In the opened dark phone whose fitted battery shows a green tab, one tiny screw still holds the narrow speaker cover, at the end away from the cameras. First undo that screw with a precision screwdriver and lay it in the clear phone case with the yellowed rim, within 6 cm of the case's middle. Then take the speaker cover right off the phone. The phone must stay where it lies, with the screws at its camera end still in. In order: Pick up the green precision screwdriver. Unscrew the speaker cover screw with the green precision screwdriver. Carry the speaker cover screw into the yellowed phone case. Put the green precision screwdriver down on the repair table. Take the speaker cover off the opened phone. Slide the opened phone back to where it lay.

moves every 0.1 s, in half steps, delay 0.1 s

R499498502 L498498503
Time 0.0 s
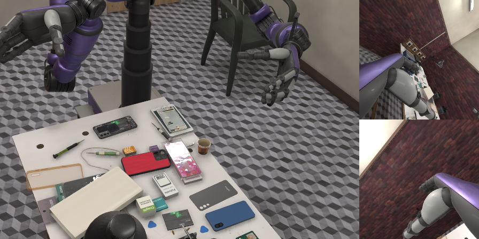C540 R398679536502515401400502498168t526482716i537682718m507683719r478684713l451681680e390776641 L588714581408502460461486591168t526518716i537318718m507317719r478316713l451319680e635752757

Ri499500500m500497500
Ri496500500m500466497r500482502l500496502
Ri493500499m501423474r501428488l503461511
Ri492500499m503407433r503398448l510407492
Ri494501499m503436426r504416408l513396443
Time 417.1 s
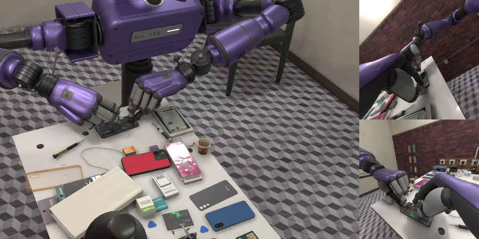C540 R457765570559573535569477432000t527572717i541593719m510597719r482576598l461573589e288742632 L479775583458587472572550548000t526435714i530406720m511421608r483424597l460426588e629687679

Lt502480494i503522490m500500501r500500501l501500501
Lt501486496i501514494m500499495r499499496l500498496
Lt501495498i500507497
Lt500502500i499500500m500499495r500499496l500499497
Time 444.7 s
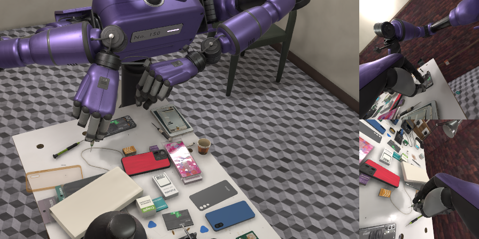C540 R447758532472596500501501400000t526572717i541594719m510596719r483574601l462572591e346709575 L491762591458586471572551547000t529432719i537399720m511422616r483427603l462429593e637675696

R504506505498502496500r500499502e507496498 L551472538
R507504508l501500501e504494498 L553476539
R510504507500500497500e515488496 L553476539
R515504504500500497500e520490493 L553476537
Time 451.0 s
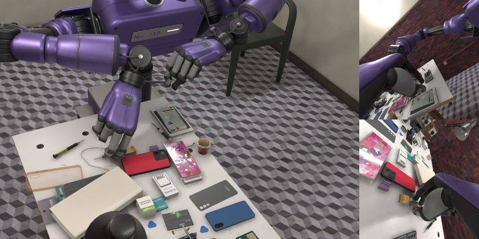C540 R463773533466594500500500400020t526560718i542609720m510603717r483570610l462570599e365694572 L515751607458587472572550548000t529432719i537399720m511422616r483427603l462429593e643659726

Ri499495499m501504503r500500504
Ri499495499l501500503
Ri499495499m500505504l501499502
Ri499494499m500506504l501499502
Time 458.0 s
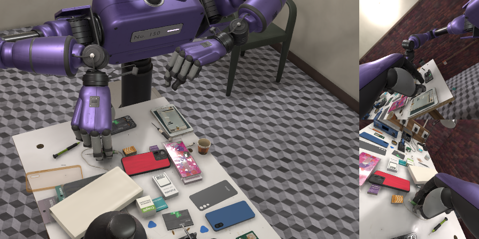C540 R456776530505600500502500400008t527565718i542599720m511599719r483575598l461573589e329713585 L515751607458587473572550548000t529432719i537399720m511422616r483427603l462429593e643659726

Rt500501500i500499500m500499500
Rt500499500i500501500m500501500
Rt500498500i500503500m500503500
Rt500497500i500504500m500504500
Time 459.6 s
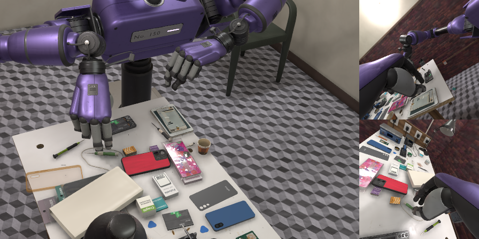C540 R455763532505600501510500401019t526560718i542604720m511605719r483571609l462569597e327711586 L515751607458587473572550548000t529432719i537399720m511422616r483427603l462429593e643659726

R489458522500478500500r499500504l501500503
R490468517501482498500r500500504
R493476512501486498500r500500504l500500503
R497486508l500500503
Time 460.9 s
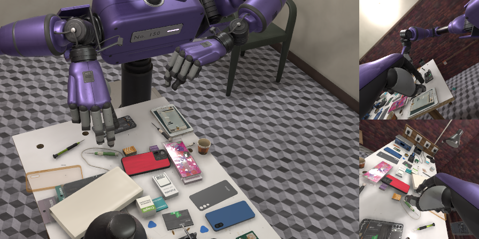C540 R452754537505600501527500404058t608610691i548702708m512686728r479592684l466573641e321713591 L515751607458587472572550548000t529432719i537399720m511422616r483427603l462429593e643659726

Rt484555452i499530474m497552463r494626469l471622496
Rt488521481i499508493m499512489r502533483l491561476
Rt499497503i494489512m499483515r501503497l500519484
Rt498475518i484435544m498415538r501464520l503495504
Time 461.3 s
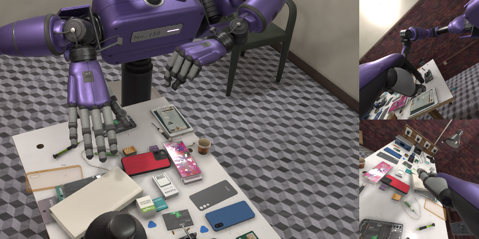C540 R452753537505600501527500404050t604678631i546747674m508761686r470739684l427704660e321713591 L515751607458587472572550548000t529432719i537399720m511422616r483427603l462429593e643659726

Rt481451524i483379548m500344503r506382516l512433524
Rt460432513i492367526m504345434r511340457l527372494
Rt446428492i500404500m505411418r511381414l529382442
R499496502t460451487i502458493m503477450r505457429l507438427
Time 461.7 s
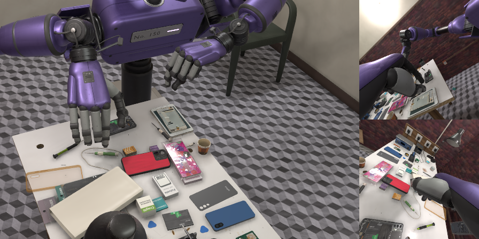C540 R452754537505600503527501404000t581630655i528629726m508599688r477612695l452629680e322712591 L515751607458587473572550548000t529432719i537399720m511422616r483427603l462429593e643659726

Rt476473490m501496487r501495474l509489456
Rt489493499i501494498m500499496r500500490l505501487
R500500503498498499500t495496498i500496499m500501492r500501492l502501496
R498500509498492496500i500496499m500501493
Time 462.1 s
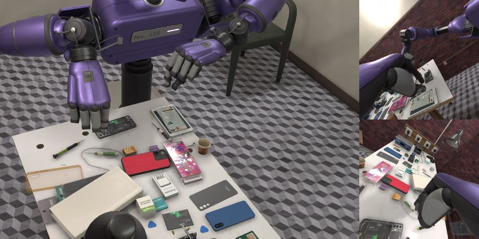C540 R452753537505600502527500404000t539580642i530586718m511575637r482569622l460568607e321712591 L515751607458587472572550548000t529432719i537399720m511422616r483427603l462429593e643659726

R497500518496484492500i500499500
R494502525494478488500
R492504531493472482500
R490504533493468480500
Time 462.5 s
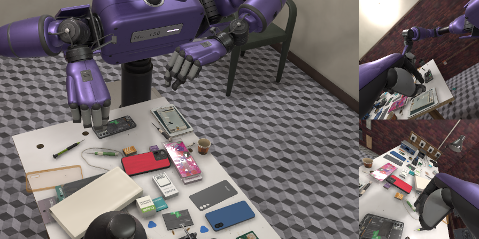C540 R452754540509600499538496408000t537577641i530583718m511576630r482570616l461568605e316718595 L515751607458587473572550548000t529432719i537399720m511422616r483427603l462429593e643659726

R492504531493468480500
R492504531493470480500
R492506531493470480500
R492506531493470480500
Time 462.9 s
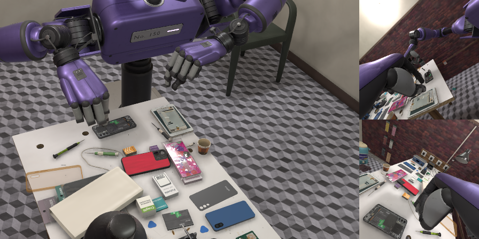C540 R452756547524597496560482422000t537577641i530583718m511576630r482570616l461568605e301734610 L516751607458587472572550548000t529432719i537399720m511422616r483427603l462429593e643659726

R494508531494468481500
R497510530494468481500
R497514530494470481500
R500516530496470479500
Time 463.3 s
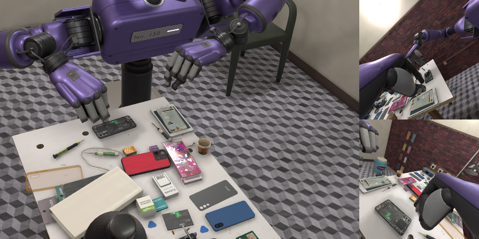C540 R452758553534594497573471438000t537577641i530583718m511576630r482570616l461568605e295742619 L515751607458587472572550548000t529432719i537399720m511422616r483427603l462429593e643659726

R503518530496470479500
R507522528494470481500e495520514
R512524531494470481500e500516503
R514528531494470481500
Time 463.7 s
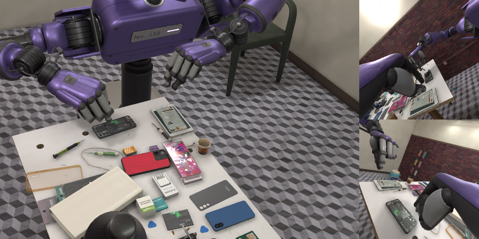C540 R454762560548588502581456462000t537577641i530583718m511576630r482570616l461568605e290750628 L515751607458587472572550548000t529432719i537399720m511422616r483427603l462429593e643660726

R516530529496470482500
R515528526496472485500
R513524522498476486500
R510518520498482489500
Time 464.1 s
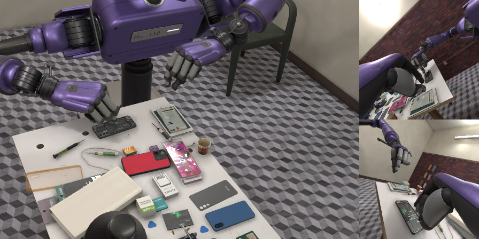C540 R458768566556582508582446481000t537577641i530583718m511576630r482570616l461568605e290751628 L515751607458587472572550548000t529432719i537399720m511422616r483427603l462429593e643660726

R508514513499488492500
R506508509500492497500
hold
R499498502500500500500
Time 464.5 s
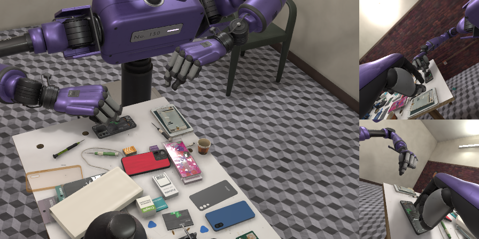C540 R461771569560579513580440491000t537577641i530583718m511576630r482570616l461568605e291751626 L515751607458587472572550548000t529432719i537399720m511422616r483427603l462429593e643659726

hold
hold
L492500497503492500500t497506498i494500500m499502514r500503513l501505507
L484500491507482500500t498510498i492496500
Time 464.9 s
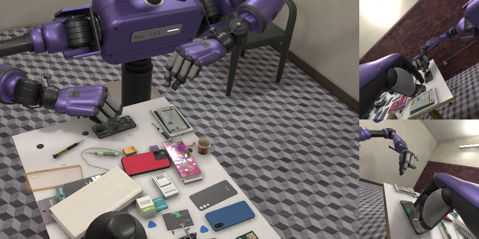C540 R461771569560579513580440491000t537577641i530583718m511576630r482570616l461568605e291751626 L515751607459587472572550548000t529432719i536399720m511423616r483427603l462429594e643659726

R498496503 L474502485510476503500m500500510
L469502482512470501500t499505500i496497500m500499503l501500503
L467502480512466501500l501499502
L464500481512466501500l501499502
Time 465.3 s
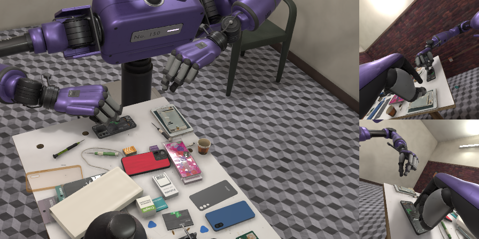C540 R461771570560579513580441491000t537577641i530583718m511576630r482570616l461568605e291751627 L511753603462589473562546564006t527441717i528395720m511424630r483430615l463434601e640657722

L468502479510466503500l500499502
L467502478510466503500l500499502e486528435
L467502478510466503500e487536428
L464502478510468503500e486542422
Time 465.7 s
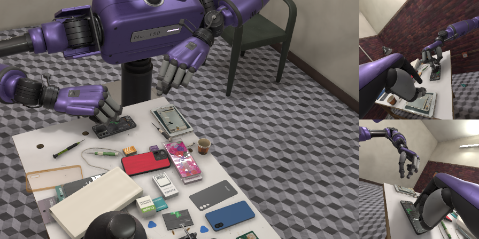C540 R461771570560579513580441491000t537577641i530583718m511576630r482570616l461568605e291751627 L505754598468591474541538583006t526442718i527395720m511424630r483430616l463433603e634657714

L464504478512468501500e473536422
L464504478512468501500e466534422
L463506480512468501500e450518430
L465508477512466501500e444518428
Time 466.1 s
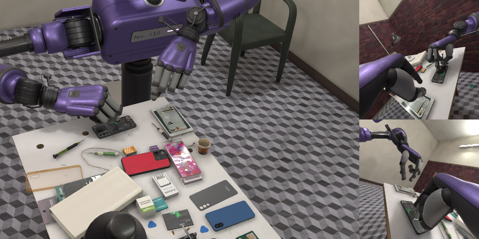C540 R461771569560579513580441491000t537577641i530583718m511576630r482570616l461568605e291751627 L497755593474594476514528595006t526442718i527395720m511424630r483430616l463432604e623661696

R500500503 L464512478512468501500e443528425
R500504503 L461518479512468501500e433520433
R499506504 L461520479512468501500e420508443
R499504504 L460518477512468501500e418506446
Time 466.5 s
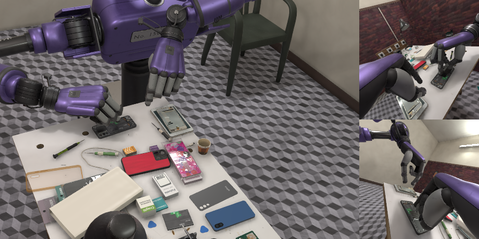C540 R461772570560579513580441491000t537577641i530583718m511576630r482570616l461568605e291751626 L490759588478595480488517598006t526442718i527395720m511424630r483430616l463432604e607662684

R502504504 L461516479512468501500e429532435
R502506504 L461518479512466501500e443566420
R500510503502502501500 L462522477512466501500e447588413
R500506503 L462522477510470500500e444590418
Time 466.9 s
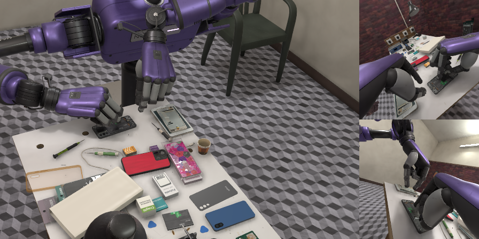C540 R461774570560579513580441491000t537577641i530583718m511576630r482570616l461568605e291751627 L482763583481597485463507593006t526442718i527395720m511424630r483430616l463432604e591671669

R499502504 L464524481510474500500e445568439
R499502504 L470530483507480500500
R500504503 L480532487502490501500
R502502504 L488528493
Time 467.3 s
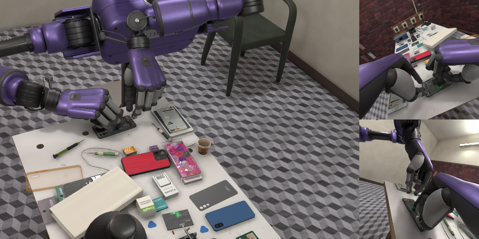C540 R461775570560579513580441490000t537577641i530583718m511576630r482570616l461568605e291751627 L475769579483598490446499584006t526442718i527395720m511424630r483430616l463432604e579679661

L496514499497500500500
hold
R499498502
hold
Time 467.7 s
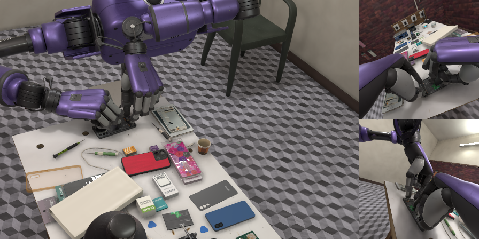C540 R461776570560579513580441490000t537577641i530583718m511576630r482570616l461568605e291751627 L474772578483598489446500584006t526442718i527395720m511424630r483430616l463432604e578680660

L499500502
L498502503m499500500
R498500503 L498502503
L498504503i501500500
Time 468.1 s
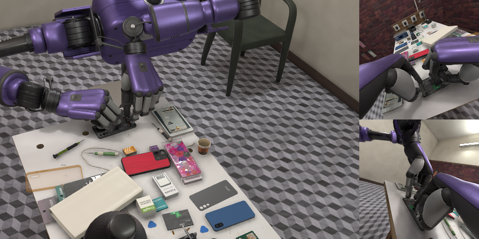C540 R462776570560579513580441490000t537577641i530583718m511576630r482570616l461568605e291751627 L474772578483598489446500584006t526442718i527395720m510424630r483430616l463432604e578680660

R499500502 L499504504
R500500503 L499504504
R500500503
hold
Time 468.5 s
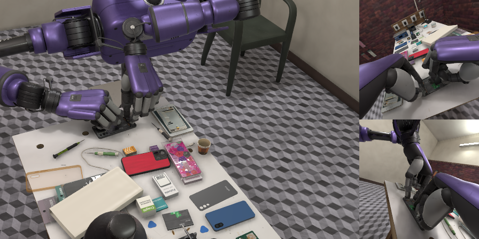C540 R461776570560579513580441490000t537577641i530583718m511576630r482570616l461568605e291751627 L474774579483598489446500584006t526442718i529395720m510424630r483430616l463432604e579681660

hold
L499500502
L499504502
Ri500501500 L499506502
L499508502
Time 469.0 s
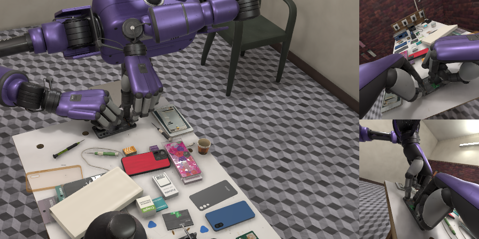C540 R461776570560579513580441490000t537577641i530583718m511576630r482570616l461568605e291751627 L474774579483598489446500584006t526442718i529395720m510424630r483430616l463432604e579681659

R499500502 L499510502
Ri499503501
hold
L499508502i499500500
hold
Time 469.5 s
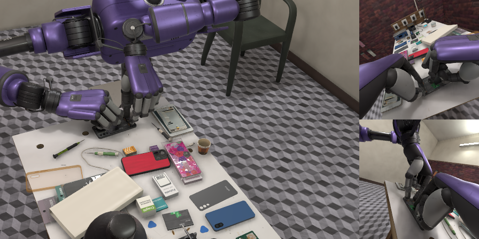C540 R461776570560579513580441490000t537577641i530584718m511576630r482570616l461568605e291751627 L474774579482598489446500584006t526442717i529395720m510424630r483430616l463432604e579681659

Lm499500500
hold
Lt501499501i499499500
L499506502
Lm499500500
L499508502t501500500i501500500
Li502500500m498500500
L500508500500500500500
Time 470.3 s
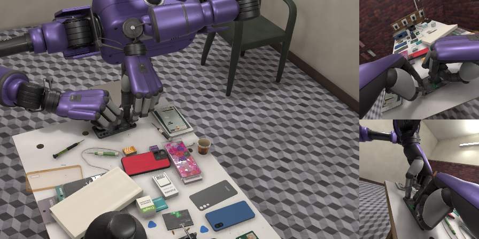C540 R461776570560579513580441490000t537577641i530584718m511576630r482570616l461568605e291751627 L474774579482598489446499584005t526440718i529396720m508423631r483430616l463432604e579682659

L500508500502500501500t501501500i502499500
L500508500502500501500m499501499
L500508500502500501500
L500508500502500501500t500501500i500497501
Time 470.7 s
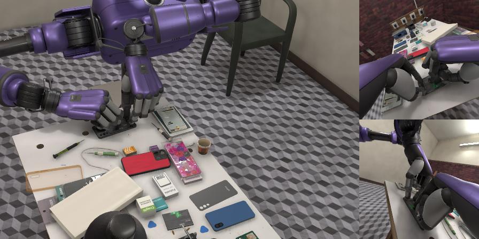C540 R461776570560579513580441490000t537577641i530584718m511576630r482570616l461568605e291751627 L474774579481598492446497584004t527441718i532397719m507423631r483430616l463432604e580683659

hold
Lt500501500i499496501
Ri500501500 Li498496501m499500500
Li498495501
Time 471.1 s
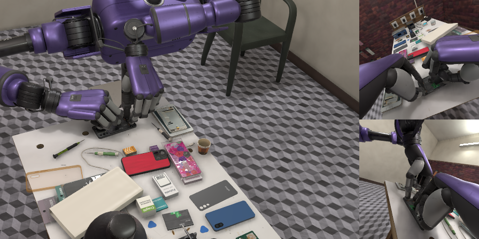C540 R461776570560579513580441490000t537577641i530584718m511576630r482570616l461568605e291751627 L474774579481598492446497584004t527441718i532397719m507424630r483430616l463432604e580683659

Lt500501500i498495501
L500506500i498494501m498500500
R499502502i499503501 L500502500t500501500
Ri499504501 L499500502499500502500i497494501
R500504503i499503501 L500498503495500506500i497493501m497501499
L500496503491500508500
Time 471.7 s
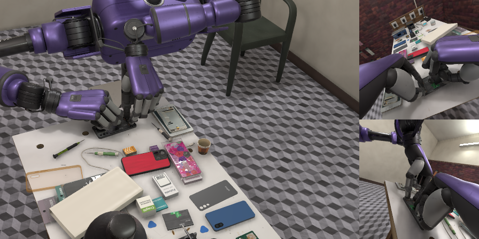C540 R461776570560579513580441490000t537577641i530584718m511576630r482570616l461568605e291751627 L474774579480598491446497584006t526442718i531396719m506423631r483430616l463432604e582683659

R502504501 L499498504488500509500i502496501
R500506503 L498498506488500509500t500499500i505498501m497501499
L501498506490500510500e536528495
R502508501 L501500506491500508500i502498500e538542489
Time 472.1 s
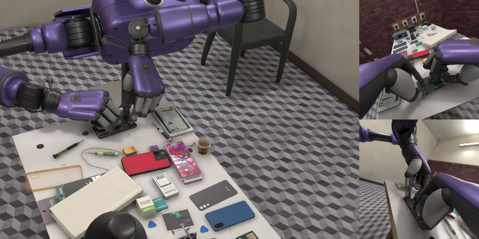C540 R461777570560579513580441490000t537577641i530585719m511576630r482570616l461568605e291751627 L473774579474595483446500584006t526442718i534396720m505423631r483430616l463432604e586683660

Ri500500499 L498500506492500507500e534548485
R503510502500500500500i500499499 L498500503494500505500
Ri500498499 L499500502496500505500
Ri499506502 L498500503498500503500
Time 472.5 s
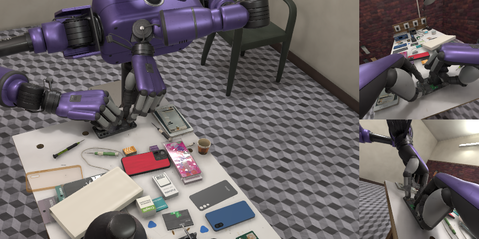C540 R461777570561579513580440490000t537577641i530587718m511576630r482570616l461568605e291751627 L473773579468592476446503584005t527441718i536396719m503423631r483430616l463432604e592689658

Ri500496499
R503510502
Ri501493498
Ri501493498
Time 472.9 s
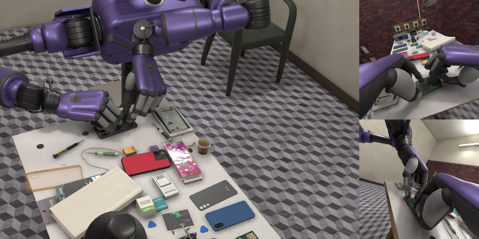C540 R462777570561578513580440490000t537577641i529588719m511576630r482570616l461568605e291751627 L473773579467591476446503584005t527441718i536396719m503423631r483430616l463432604e592689658

Ri500497499
Ri501494498
R500510503i501493498 L500500500
Ri501493498 L503500500
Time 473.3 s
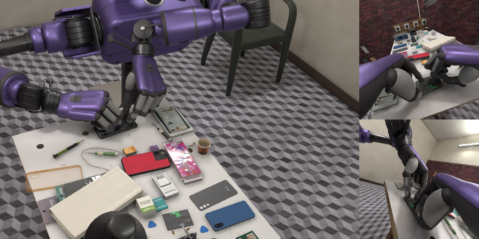C540 R462777570561579513580440490000t537577641i530586719m511576630r482570616l461568605e291751627 L473773579467591476446503584005t527441718i536396719m503423631r483430616l463432604e592689658

Ri501492497 L504500498
L504500498
Ri501492497 L504500498
Ri501493498 L502502501
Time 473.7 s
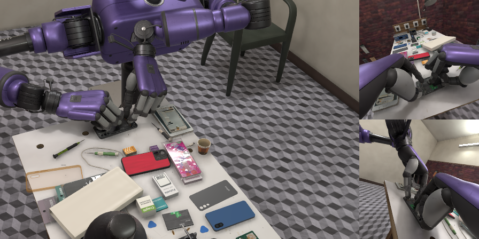C540 R462777570561578513579440490000t537577641i530585718m511576630r482570616l461568605e291751627 L474774579467591476446503584005t527441718i536396719m503423631r483430616l463432604e592689659

Ri501494498
Ri501492497 L499504502
Lt499501500
hold
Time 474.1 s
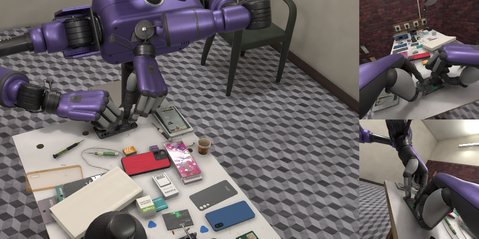C540 R462777570561578513579440490000t537577641i530587719m511576630r482570616l461568605e291751627 L474774579467591476446503584004t527440717i537396719m503423631r483430616l463432604e593690659

Ri502489496 L498504499
Lt498502501
Ri502488496
Ri502488496
Ri502487495
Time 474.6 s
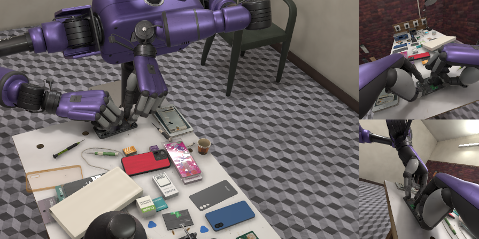C540 R462777570561578513579440490000t537577641i530587719m511576630r482570616l461568605e291751627 L474774579467591476446503584005t527441718i537396719m503423631r483430616l463432604e593690659

hold
Ri502487495 L498506503t498502500
Ri502486495 L496506505
L496504505
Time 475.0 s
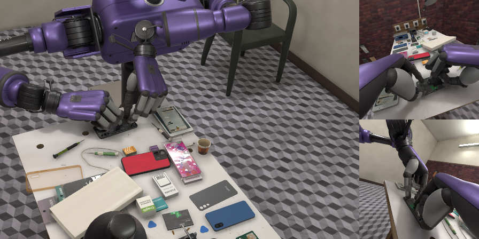C540 R462777570561578513579440490000t537577641i530586719m511576630r482570616l461568605e291751627 L474774579467591476446503584004t527440717i537396719m503423631r483430616l463432604e593690658

L496504505t497503501
Ri502486495 L496504505t497504501
L495504506
Ri502486495 Lt497505501
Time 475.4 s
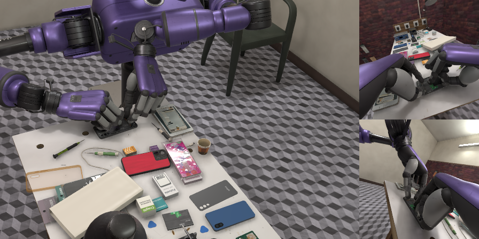C540 R462777570561578513579440490000t537577641i530585718m511576630r482570616l461568605e291751627 L474774579467591476446503584003t527439717i537396719m503423631r483430616l463432604e593690658

L494504505t496506501
L495504504
Ri502486495 Lt497507501
hold
